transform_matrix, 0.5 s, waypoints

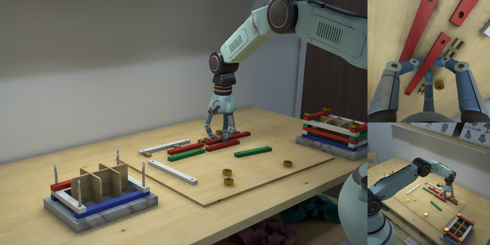R 640 -132 22, -1 0 -100, 100 -8 -1, 26, tips 0 -21 145, 18 10 145, -18 11 145. Base. Camera -398 964 514, 72 -64 -28, -66 -75 1
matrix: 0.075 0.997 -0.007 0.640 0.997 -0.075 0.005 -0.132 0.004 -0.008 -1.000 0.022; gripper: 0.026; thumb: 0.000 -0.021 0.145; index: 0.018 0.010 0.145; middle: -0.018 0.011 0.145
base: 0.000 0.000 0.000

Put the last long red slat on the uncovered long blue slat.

matrix: 0.067 0.998 -0.005 0.626 0.998 -0.067 0.005 -0.089 0.005 -0.005 -1.000 0.062; gripper: 0.007; thumb: 0.000 -0.016 0.145; index: 0.014 0.008 0.144; middle: -0.014 0.007 0.145
